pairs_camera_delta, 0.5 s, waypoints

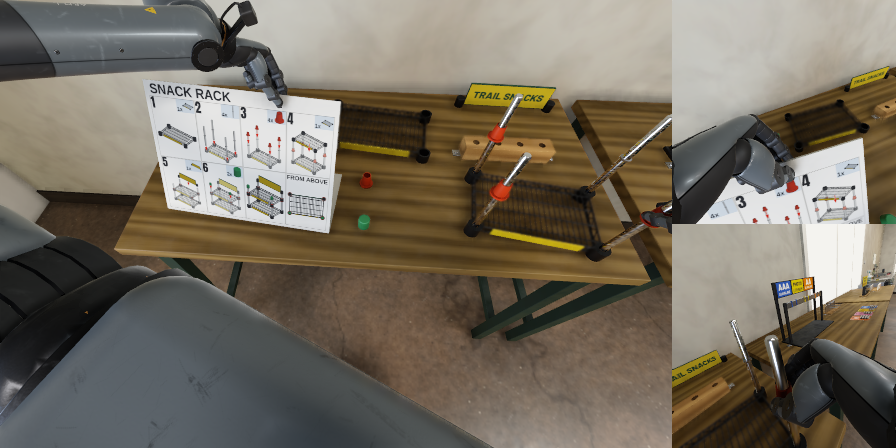R 605 -20 563, -20 -26 94, 93 -34 11, 17, tips 17 28 123, 25 60 125, 6 65 124, -14 43 56. L -115 -253 605, 40 63 67, -9 75 -65, 2, tips 17 -38 124, 24 -57 125, 6 -55 125, -14 -42 56. Base. Camera 642, 0 -53 -85

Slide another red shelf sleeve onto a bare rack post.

R: position x=+0 y=+0 z=-1 grip=-15 thumb thumb_x=+1 thumb_y=+8 thumb_z=-2 index index_x=+0 index_y=-4 index_z=-1 middle middle_x=+0 middle_y=-4 middle_z=-1 ring ring_x=+0 ring_y=+0 ring_z=+0 | L: position x=-1 y=+1 z=-1 rotation rx=-0.3 ry=-0.1 rz=-0.1 grip=+30 thumb thumb_x=+0 thumb_y=+16 thumb_z=+0 index index_x=+1 index_y=-16 index_z=+0 middle middle_x=+0 middle_y=-17 middle_z=+0 ring ring_x=+0 ring_y=+0 ring_z=+6 | base forward=+0 left=+0 turn_left=+0.0
